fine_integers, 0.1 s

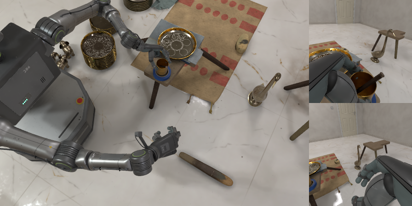R 781 146 616, -36 48 -80, 73 68 8, 32, tips 18 31 148, 28 80 149, 7 81 149, -12 48 79, -26 47 70. L 530 561 416, 59 -26 -77, -40 -92 0, 68, tips 18 -17 148, 28 -108 153, 7 -98 149, -12 -51 67, -26 -49 60. Camera 934 -191 1732, -21 36 -91, 86 51 0
78105,14587,61581,-9909,-23486,-4292,3213,1788,3077,14799,2808,8042,14898,746,8098,14868,-1162,4815,7884,-2588,4694,7031,53024,56098,41588,27708,-5767,10034,6809,1798,-1702,14793,2752,-10761,15264,710,-9822,14940,-1182,-5077,6680,-2613,-4947,6049

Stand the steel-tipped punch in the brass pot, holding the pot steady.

78102,14561,61591,-9911,-23487,-4294,3238,1773,3035,14779,2786,8020,14870,743,8106,14865,-1164,4819,7901,-2569,4695,7034,53013,56087,41342,27731,-5825,10173,5296,1902,-3310,14588,2786,-11169,15061,732,-8485,14678,-1196,-5106,6670,-2568,-4948,6040
